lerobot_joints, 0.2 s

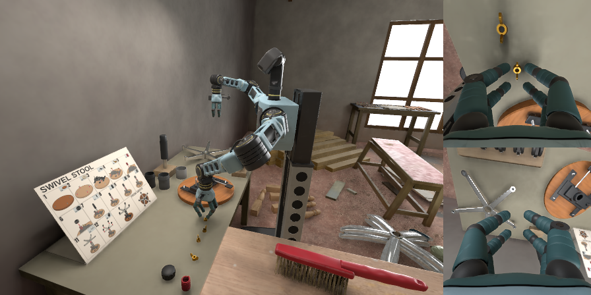R joints 147 70 -124 119 -65 99 136, 375 -289 390, 0 0 -100, 0 100 0, 20, tips 19 -18 131, 19 18 131, -19 18 131, -19 -18 131. L joints 76 71 -113 116 -112 60 39, 360 299 41, 0 0 -100, 97 -23 0, 21, tips 18 19 131, 19 -18 131, -19 -19 131, -19 18 131. Torso joints 651. Base. Camera 227 1143 670, 7 -94 -34, -100 -8 2
{"right_j1.pos": 147.0, "right_j2.pos": 69.7, "right_j3.pos": -124.0, "right_j4.pos": 119.1, "right_j5.pos": -64.5, "right_j6.pos": 99.4, "right_j7.pos": 135.9, "right_grip.pos": 18, "right_thumb_x.pos": 18.6, "right_thumb_y.pos": -17.9, "right_thumb_z.pos": 131.1, "right_index_x.pos": 18.6, "right_index_y.pos": 18.2, "right_index_z.pos": 131.3, "right_middle_x.pos": -18.6, "right_middle_y.pos": 18.2, "right_middle_z.pos": 131.3, "right_ring_x.pos": -18.6, "right_ring_y.pos": -18.2, "right_ring_z.pos": 131.3, "left_j1.pos": 76.3, "left_j2.pos": 71.1, "left_j3.pos": -113.2, "left_j4.pos": 116.2, "left_j5.pos": -112.3, "left_j6.pos": 60.2, "left_j7.pos": 38.7, "left_grip.pos": 19, "left_thumb_x.pos": 18.5, "left_thumb_y.pos": 18.9, "left_thumb_z.pos": 131.1, "left_index_x.pos": 18.6, "left_index_y.pos": -18.3, "left_index_z.pos": 130.9, "left_middle_x.pos": -18.6, "left_middle_y.pos": -18.5, "left_middle_z.pos": 130.6, "left_ring_x.pos": -18.6, "left_ring_y.pos": 18.2, "left_ring_z.pos": 130.8, "t1.pos": 651.3, "forward.pos": 0.0, "left.pos": 0.0, "turn_left.pos": 0.0}

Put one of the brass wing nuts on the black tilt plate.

{"right_j1.pos": 147.1, "right_j2.pos": 69.7, "right_j3.pos": -124.0, "right_j4.pos": 119.2, "right_j5.pos": -64.5, "right_j6.pos": 99.4, "right_j7.pos": 135.9, "right_grip.pos": 18, "right_thumb_x.pos": 18.6, "right_thumb_y.pos": -18.1, "right_thumb_z.pos": 131.2, "right_index_x.pos": 18.6, "right_index_y.pos": 17.6, "right_index_z.pos": 130.7, "right_middle_x.pos": -18.6, "right_middle_y.pos": 17.6, "right_middle_z.pos": 130.7, "right_ring_x.pos": -18.6, "right_ring_y.pos": -17.6, "right_ring_z.pos": 130.7, "left_j1.pos": 74.7, "left_j2.pos": 69.6, "left_j3.pos": -113.9, "left_j4.pos": 114.2, "left_j5.pos": -113.5, "left_j6.pos": 58.1, "left_j7.pos": 39.3, "left_grip.pos": 13, "left_thumb_x.pos": 18.4, "left_thumb_y.pos": 13.9, "left_thumb_z.pos": 131.1, "left_index_x.pos": 18.6, "left_index_y.pos": -14.3, "left_index_z.pos": 130.9, "left_middle_x.pos": -18.6, "left_middle_y.pos": -14.5, "left_middle_z.pos": 130.6, "left_ring_x.pos": -18.6, "left_ring_y.pos": 14.2, "left_ring_z.pos": 130.8, "t1.pos": 651.4, "forward.pos": 0.0, "left.pos": 0.0, "turn_left.pos": 0.0}
